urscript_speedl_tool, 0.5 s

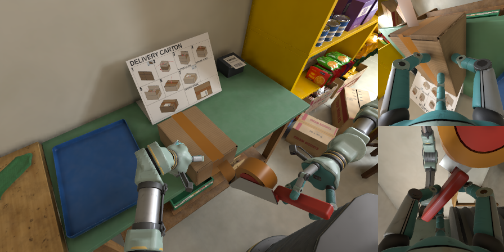R 253 501 172, -80 0 -60, 30 86 -41, 46, tips 0 -8 146, 26 26 145, -43 22 146. L -10 615 352, 36 79 49, -47 61 -64, 49, tips 0 32 147, 28 -16 146, -28 -16 146. Base. Camera 733, -1 78 63, 100 2 0

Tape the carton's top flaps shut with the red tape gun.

speedl(in_tool([0.097, 0.020, 0.028, 0.08, 0.15, 0.12]), a=5) # right
rq_move(199) # right
set_thumb([0.000, 0.000, 0.000]) # right
set_index([0.000, 0.000, 0.000]) # right
set_middle([0.000, 0.000, 0.000]) # right
speedl(in_tool([0.000, 0.000, 0.000, 0.00, 0.00, 0.00]), a=5) # left
rq_move(172) # left
set_thumb([0.000, 0.000, 0.000]) # left
set_index([0.002, -0.002, 0.000]) # left
set_middle([0.000, 0.000, 0.000]) # left
set_base([0.000, 0.000, 0.000])
